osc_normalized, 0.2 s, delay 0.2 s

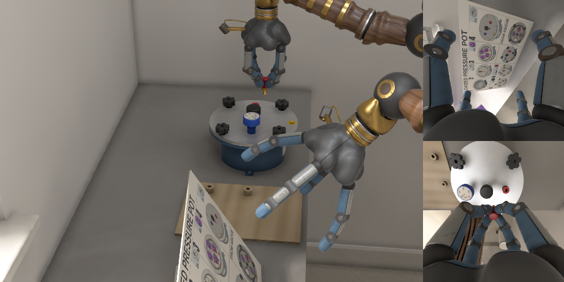R 480 -477 225, 0 1 -100, -86 -50 0, 14, tips 0 -17 178, 17 0 178, 0 17 178, -17 0 178. L 556 150 291, 64 -9 -76, -54 -76 -36, 195, tips 0 110 179, 110 0 179, 0 -110 179, -110 0 179. Base. Camera 810 1203 1078, -9 -85 -52, -99 12 -2

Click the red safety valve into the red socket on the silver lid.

[0.020, -0.053, -0.147, 0.000, 0.000, 0.000, 1.00, 0.000, 0.000, 0.000, 0.000, 0.000, 0.000, 0.000, 0.000, 0.000, 0.000, 0.000, 0.000, 0.000, 0.000, 0.000, 0.000, 0.000, 0.000, -1.00, 0.000, 0.000, 0.000, 0.000, 0.000, 0.000, 0.000, 0.000, 0.000, 0.000, 0.000, 0.000, 0.000, 0.000, 0.000]
